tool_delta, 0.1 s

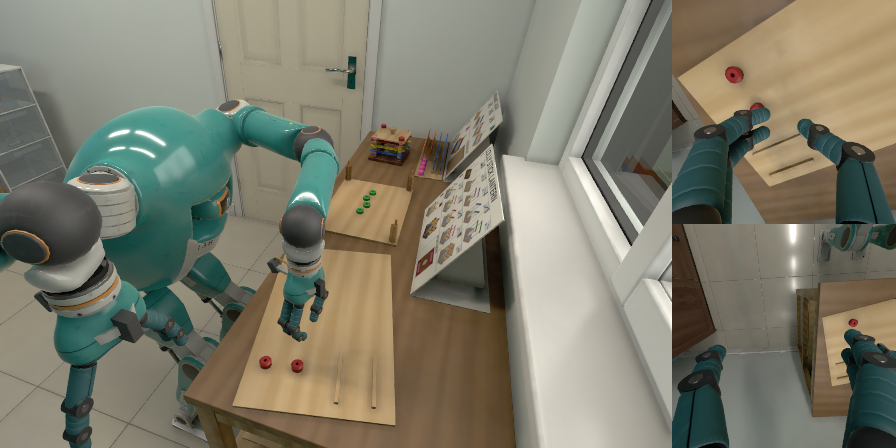R -237 416 253, 0 100 0, 31 0 95, 126, tips 0 -75 146, 12 74 147, -12 74 147. L -44 575 480, 0 100 -1, 59 0 81, 30, tips 0 24 145, 12 -23 147, -12 -23 147. Base. Camera 666, 2 57 82, 100 -3 0

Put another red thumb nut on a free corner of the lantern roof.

R500501500 L500501500500500500501t500500500i500499500m500500500 B500478500
